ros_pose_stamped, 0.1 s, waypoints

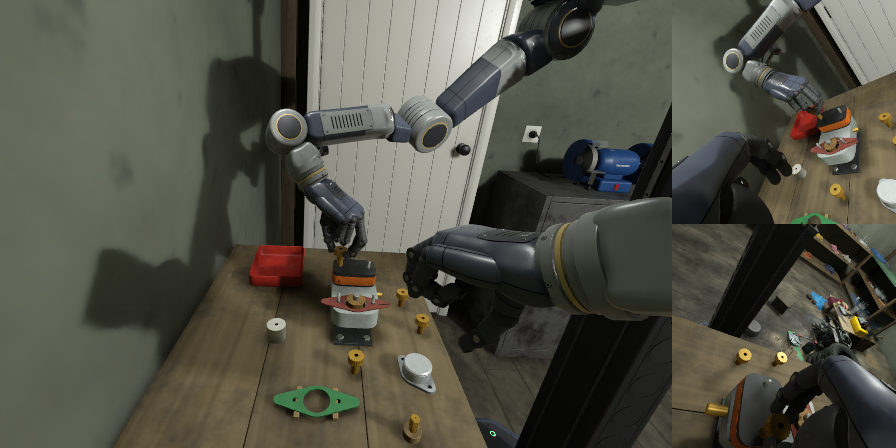R 485 -46 137, 0 -1 -100, -91 41 0, 19, tips 16 30 124, 24 64 125, 6 63 125, -10 43 56, -22 42 51. L 398 247 221, 16 -27 -95, -47 82 -31, 55, tips 15 -12 124, 24 -82 125, 6 -82 126, -10 -40 66, -21 -39 60. Base. Camera 534 518 430, -6 -92 -39, -100 4 6
right_pose: {position: {x: 0.4854, y: -0.0463, z: 0.1374}, orientation: {x: 0.545, y: -0.839, z: 0.002, w: 0.002}}
right_gripper: {position: 0.0188}
right_thumb: {thumb_x: 0.0159, thumb_y: 0.0296, thumb_z: 0.1243}
right_index: {index_x: 0.0239, index_y: 0.0636, index_z: 0.1254}
right_middle: {middle_x: 0.0055, middle_y: 0.0633, middle_z: 0.1248}
right_ring: {ring_x: -0.0099, ring_y: 0.0433, ring_z: 0.0558}
right_little: {little_x: -0.0219, little_y: 0.0417, little_z: 0.0507}
left_pose: {position: {x: 0.3980, y: 0.2467, z: 0.2213}, orientation: {x: -0.255, y: 0.954, z: -0.153, w: 0.041}}
left_gripper: {position: 0.0548}
left_thumb: {thumb_x: 0.0147, thumb_y: -0.0118, thumb_z: 0.1242}
left_index: {index_x: 0.0240, index_y: -0.0815, index_z: 0.1252}
left_middle: {middle_x: 0.0064, middle_y: -0.0818, middle_z: 0.1256}
left_ring: {ring_x: -0.0096, ring_y: -0.0401, ring_z: 0.0659}
left_little: {little_x: -0.0210, little_y: -0.0388, little_z: 0.0597}
base: {forward: 0.0000, left: 0.0000, turn_left: 0.000}

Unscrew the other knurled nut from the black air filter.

right_pose: {position: {x: 0.4849, y: -0.0452, z: 0.1373}, orientation: {x: 0.548, y: -0.837, z: 0.003, w: 0.001}}
right_gripper: {position: 0.0214}
right_thumb: {thumb_x: 0.0149, thumb_y: 0.0276, thumb_z: 0.1243}
right_index: {index_x: 0.0239, index_y: 0.0656, index_z: 0.1254}
right_middle: {middle_x: 0.0055, middle_y: 0.0653, middle_z: 0.1248}
right_ring: {ring_x: -0.0100, ring_y: 0.0435, ring_z: 0.0556}
right_little: {little_x: -0.0216, little_y: 0.0417, little_z: 0.0507}
left_pose: {position: {x: 0.3976, y: 0.2463, z: 0.2218}, orientation: {x: -0.255, y: 0.954, z: -0.153, w: 0.041}}
left_gripper: {position: 0.0552}
left_thumb: {thumb_x: 0.0148, thumb_y: -0.0109, thumb_z: 0.1243}
left_index: {index_x: 0.0240, index_y: -0.0817, index_z: 0.1252}
left_middle: {middle_x: 0.0064, middle_y: -0.0820, middle_z: 0.1256}
left_ring: {ring_x: -0.0097, ring_y: -0.0409, ring_z: 0.0658}
left_little: {little_x: -0.0207, little_y: -0.0388, little_z: 0.0598}
base: {forward: 0.0001, left: 0.0003, turn_left: 0.000}
